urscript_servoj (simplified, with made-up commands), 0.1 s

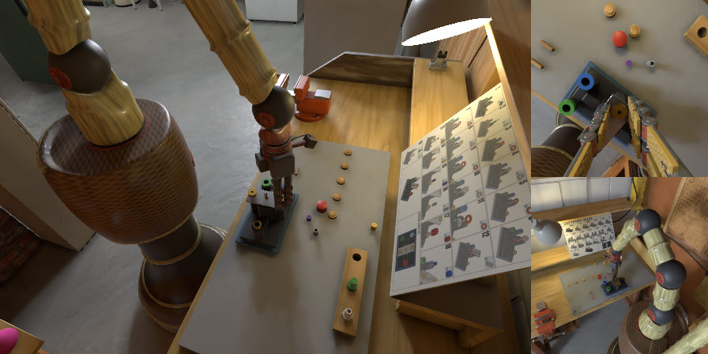R joints 42 13 40 98 1 28 137, 396 -328 917, 0 0 -100, 1 -100 0, 29. Torso joints 291. Base. Camera 244 -775 1522, 17 65 -74, 94 -34 -8
servoj([0.7350, 0.2248, 0.7050, 1.7162, 0.0098, 0.4924, 2.3908])
rq_move(199)
set_torso([0.291])
set_base([0.000, 0.000, 0.0000])

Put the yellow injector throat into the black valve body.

servoj([0.7351, 0.2179, 0.7014, 1.7197, 0.0098, 0.4996, 2.3898])
set_base([0.000, 0.000, 0.0001])
